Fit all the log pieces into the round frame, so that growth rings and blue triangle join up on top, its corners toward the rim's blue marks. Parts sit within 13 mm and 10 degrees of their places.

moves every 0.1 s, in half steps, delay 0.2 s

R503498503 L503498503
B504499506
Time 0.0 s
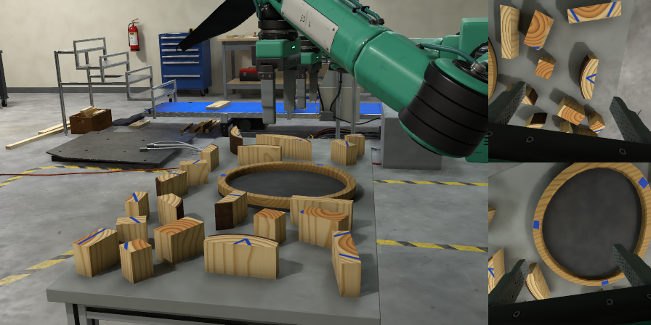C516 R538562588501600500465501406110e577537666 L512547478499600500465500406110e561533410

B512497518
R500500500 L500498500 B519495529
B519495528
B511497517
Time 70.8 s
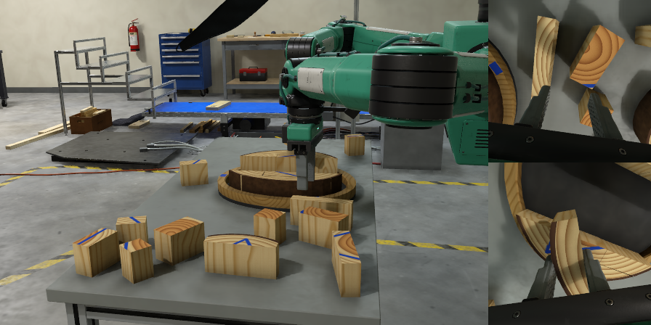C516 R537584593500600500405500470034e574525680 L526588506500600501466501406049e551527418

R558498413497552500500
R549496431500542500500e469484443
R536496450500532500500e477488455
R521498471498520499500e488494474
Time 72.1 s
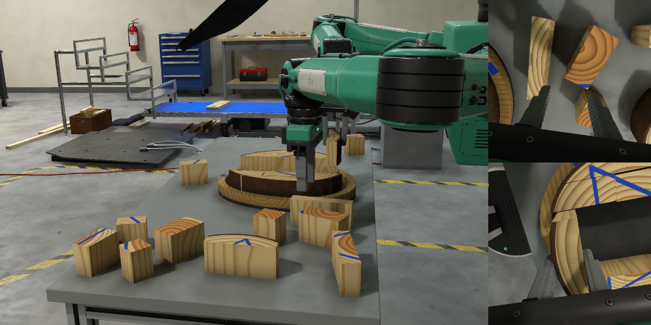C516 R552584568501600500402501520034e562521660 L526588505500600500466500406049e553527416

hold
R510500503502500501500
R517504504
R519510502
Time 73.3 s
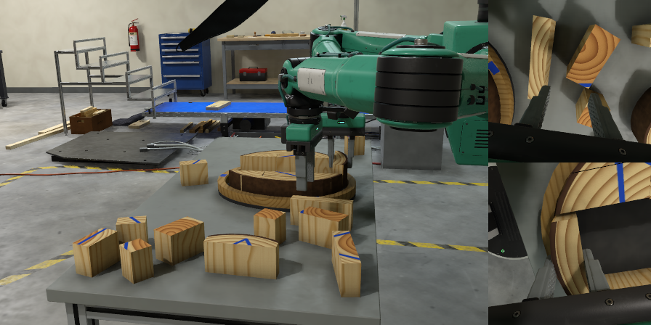C516 R556600568501600501402500521034e560529659 L526588505500600500466500406049e553527416

R508510499
R508508499
R508508499
hold
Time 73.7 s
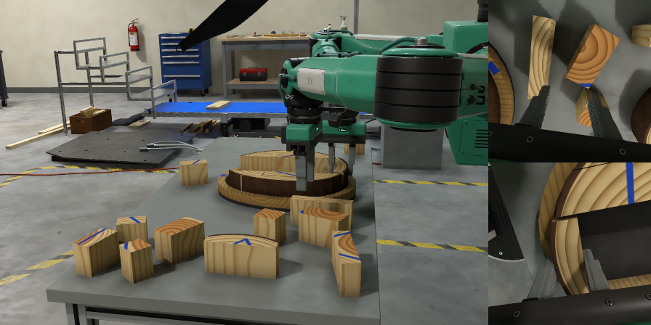C516 R557603568499600501402499521034e560532659 L526588505500600500466500406049e553527416

hold
R503498500500500500500
hold
hold
R503498503
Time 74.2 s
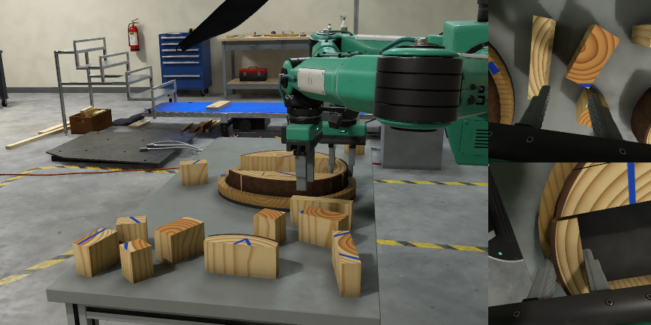C516 R557604568499600501402499521034e560532659 L526588505500600500466500406049e553527416

R502498501
hold
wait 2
R502498501500500500517 L503498500500500500495
hold
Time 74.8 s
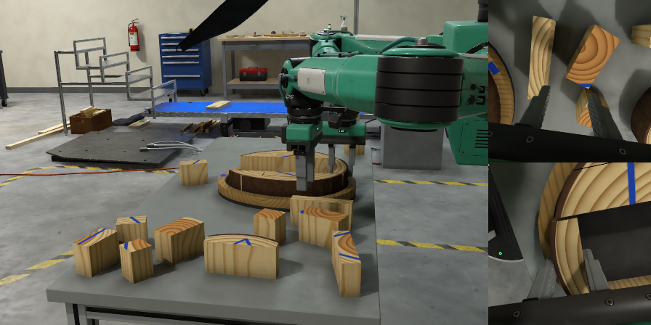C516 R557604568499600501402499521034e560532659 L526588505500600500466500406049e553527416

hold
hold
R504496501 L506498505
R507480501500498500500 L523498513
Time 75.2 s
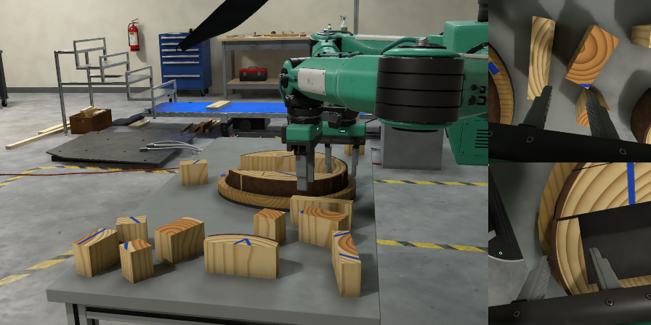C516 R557604568500600501402499521051e560532659 L526588505500600500466500406044e553527416

R507462504498496499500 L542498524
R507438516500488500500 L559498533
R509430536500474500500 L563498536
R514448574500454500500 L556498533
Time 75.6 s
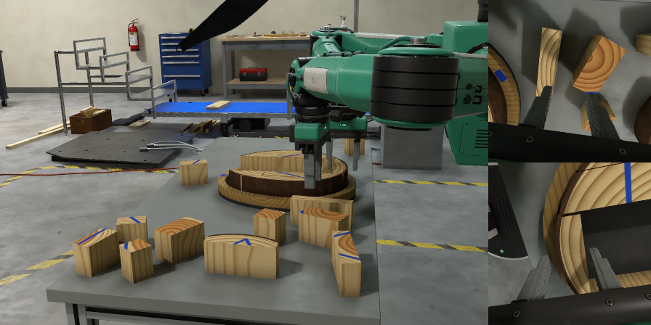C516 R558599568500600500402500519051e560530659 L532588508500600500466500406044e552527417

R521474607500438500500 L541498523
R522492624502432501500 L523498513
R524498626503430500500
R526500622503430500500e606510605
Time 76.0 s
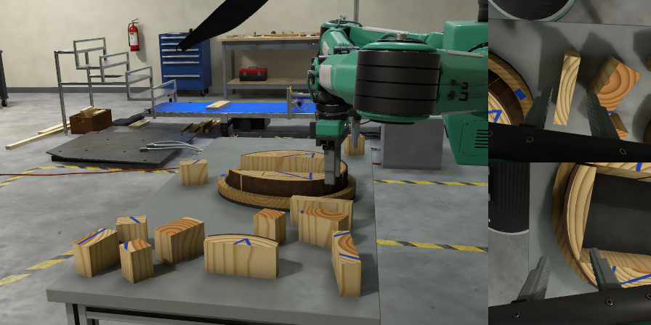C516 R560589585500600500401499483051e570525674 L542588514500600500466500406044e547526421

R526500622503430500500e616508598
R529500622503430500500e625512590
R532500625501428498500e639518583
R535500624501428498500e646516571
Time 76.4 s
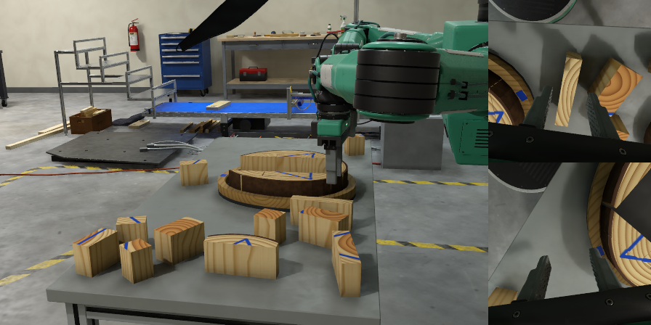C516 R566589610499600500422499438051e592527696 L542588514500600501466501406044e547526421

R536498623503428500500e649516558
R542498620503430500500e649516542
R544498616503430500500
R543500608503436500500
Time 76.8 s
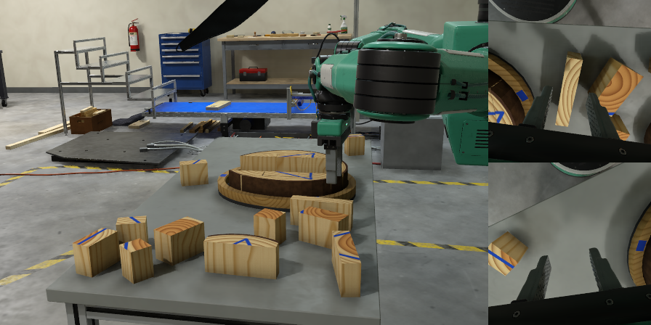C516 R573589635500600499463499407051e623531711 L542588514500600501466501406044e547526421

R541500595503442500500
R531500572503454500500
R525498549501468498500
R514498524501484498500
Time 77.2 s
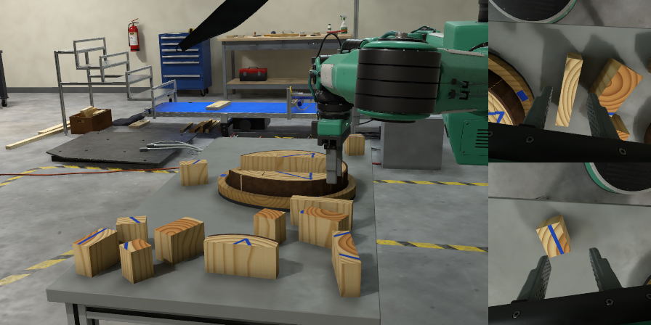C516 R582590656500600499506499400051e652535715 L542588514500600500466500406044e547526421

hold
hold
hold
hold
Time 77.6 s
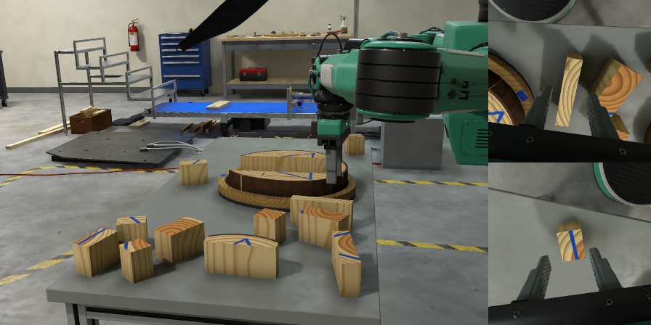C516 R584590661500600499517499401051e661536714 L542588514500600500466500406044e547526421

hold
hold
R500498497
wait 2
L500502500
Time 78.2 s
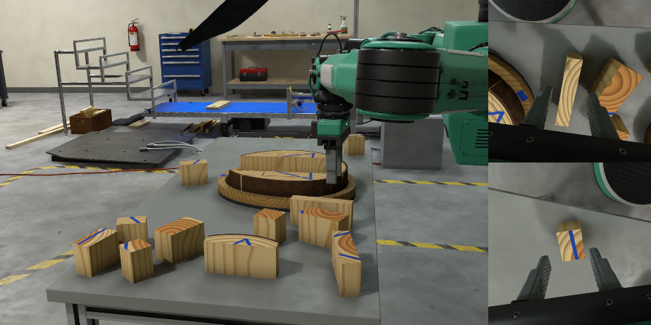C516 R584590661500600499517499401051e660536714 L542588514500600500466500406044e547526421

L490516502499502502500
L481532505
L474542507e483508514
L476546507
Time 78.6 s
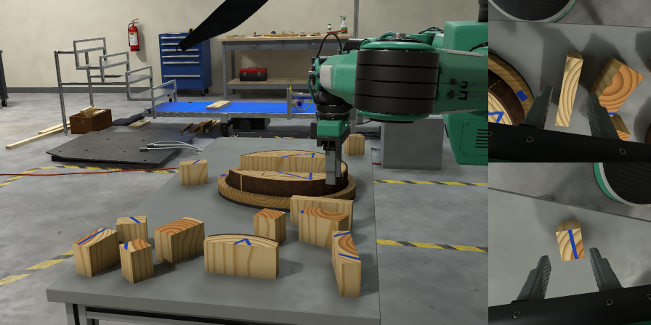C516 R584589661500600499517499401051e660536714 L541590514500600500465500406044e547526422

L483542504
L492534504
L496522502
L500516500
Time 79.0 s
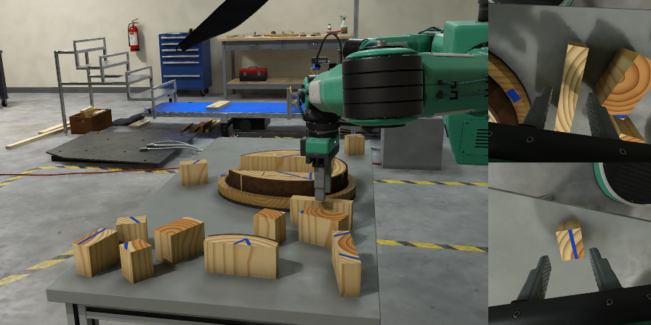C516 R583590661500600499517499401051e660536714 L536599516500600500465500406044e543529425

hold
hold
hold
L501498498500500500460
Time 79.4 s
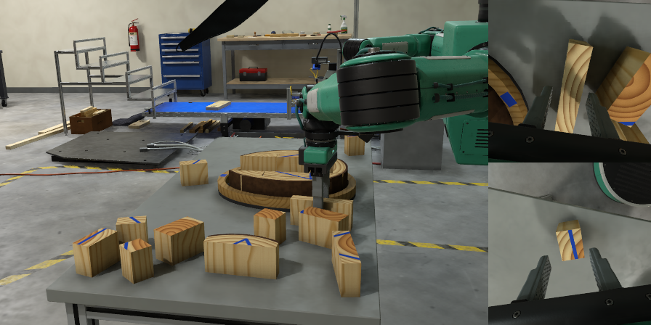C516 R584590661500600499517499401051e660536714 L536603516500600500465500406044e543530425

L501498498500500500460
L501500498500500500463
hold
L501488498
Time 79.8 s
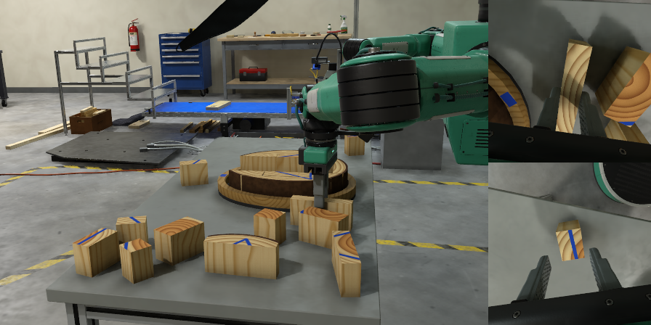C516 R584590661500600499517499401051e660536714 L536603516500600500465500406024e543530425

L501468498
L502440501502504501500
L503416505503514500500e508466496
L506410531507534498500e493456515
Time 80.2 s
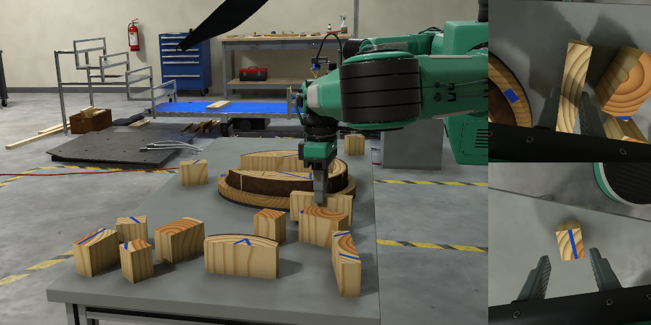C516 R583590661500600499517499401051e660536714 L535599516500600500465500406023e543529425

L510422573511562493500
L512448611512580489500
L516476629513588487500
L519494635511588486500
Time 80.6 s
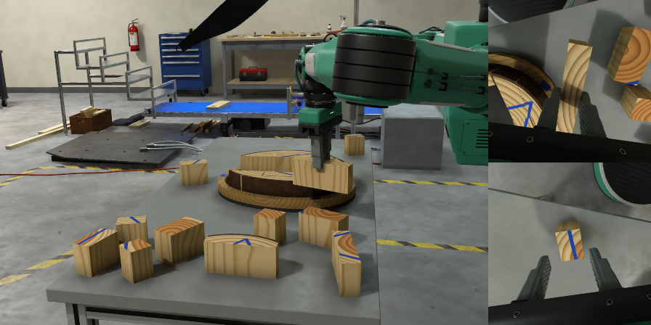C516 R584589660500600499517499401051e660536714 L537582526503600505437506423023e541522429

L522498631510588485500e425502642
L521498626508584484500e436508644
L518498613506576484500e451512638
L515500592503564487500
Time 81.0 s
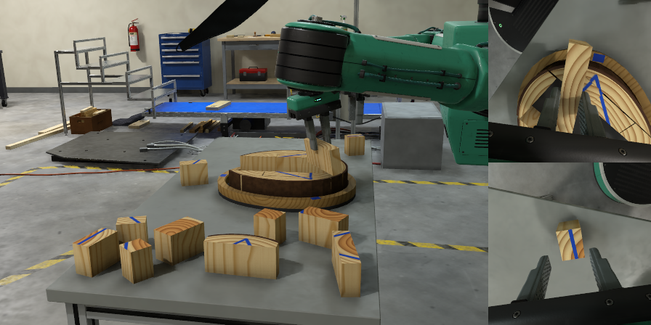C516 R583590661500600499517499401051e660536714 L541580554518598504405518476023e524520455

L511500569502548491500
L508498540501530496500
L504498517500514497500
hold
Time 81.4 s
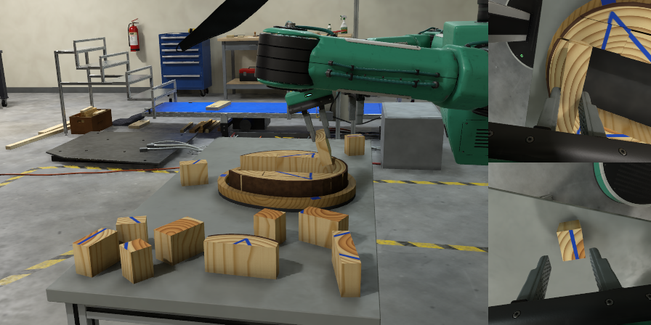C516 R584590661500600499517499401051e660536714 L544580572527596495405527517023e517523481

hold
hold
hold
hold
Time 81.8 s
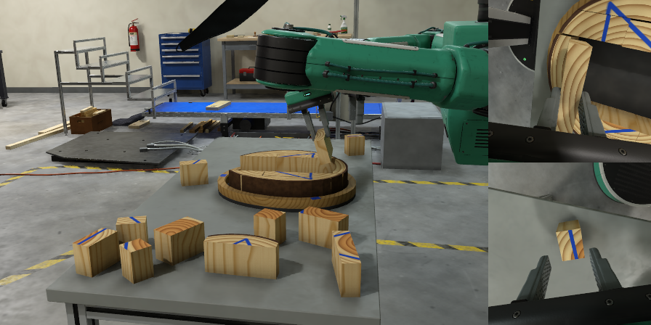C516 R584590661500600499517499401051e660536714 L544580573527596494406528520023e516523485

L499498494
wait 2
R501498498
hold
L503500497
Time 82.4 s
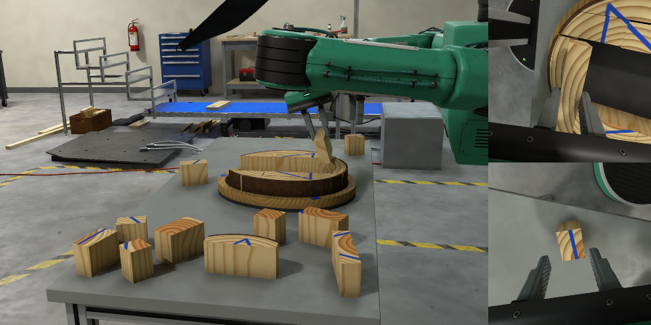C516 R584590661500600499517499401051e660536714 L544580573527596494406528520023e516523484

L504508498502502501500
L506518499503504503500
L506538499
L503556500e496528505
L501562498e496530507
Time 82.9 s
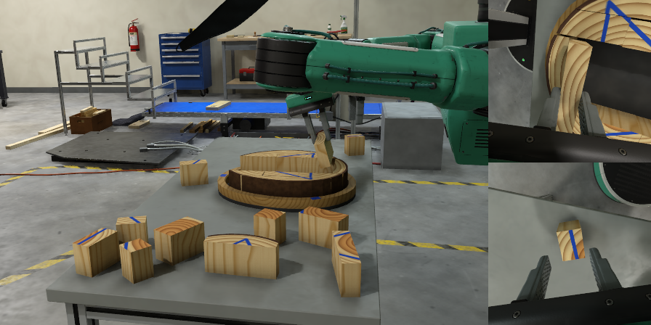C516 R584590661500600499517499401051e660536714 L544583573526596495406527522023e516524484

L500556497500500500500e498526506
L503542497e497526503
L504528498e499518504
Re497496500 L504514498
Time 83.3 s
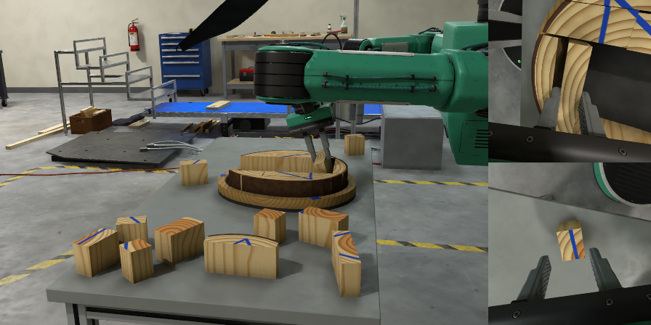C516 R584590661500600499517499401051e660536714 L544596573526596495406527522023e515530485

L504510495
L503506497
L503510497
hold
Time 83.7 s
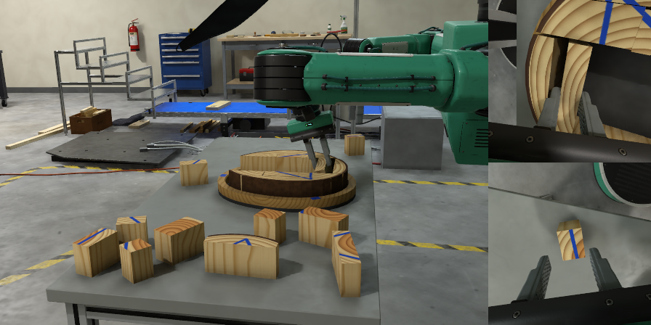C516 R584589661500600499517499401051e660536714 L545599573526596495406527522023e515532485

hold
L501500498502500501515
L501500498502500501514
hold
